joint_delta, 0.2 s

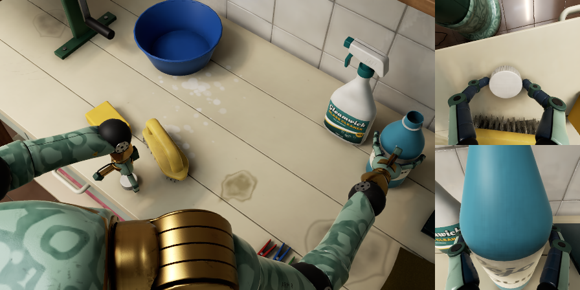R joints 0 32 31 61 85 1 35, 346 -604 972, 74 -65 -19, -66 -75 0, 83, tips 0 -51 96, 0 48 96. L joints 58 3 -93 57 -117 68 90, 386 -34 871, 0 0 -100, 87 50 0, 38, tips 0 23 95, 0 -26 95. Torso joints 534. Camera -157 -186 1812, 55 -5 -84, -10 -99 -1

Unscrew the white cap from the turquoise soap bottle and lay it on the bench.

R506490517501492487489500t500494496i500507497 L500502499504499500503509t500506501i500497501
